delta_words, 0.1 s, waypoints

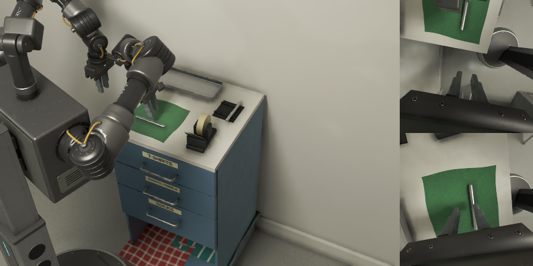R -206 1390 1585, 18 98 -8, -41 0 -91, 32. L -385 1301 1620, 0 100 0, -49 0 -87, 22. Base. Camera 1441, -2 69 72, 100 2 0

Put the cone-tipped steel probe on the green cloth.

R right 75 up 17 away 21 ccw 22 L right 1 ccw 1 B500500500
